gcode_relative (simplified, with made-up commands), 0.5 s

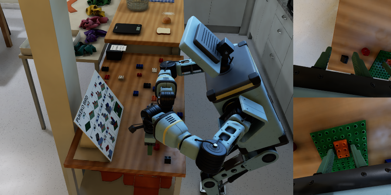R 405 94 26, 0 0 -100, 0 -100 0, 42. L 469 335 125, 0 0 -100, 0 -100 0, 52. Base. Camera 422 1263 1164, 6 -78 -62, -100 -8 1

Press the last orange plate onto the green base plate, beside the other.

T1 G91 G1 X15.7 Y-55.2 Z27.4 A0.0 B-0.1 C-14.3 S52.1
T2 G91 G1 X-11.0 Y-37.4 Z-19.1
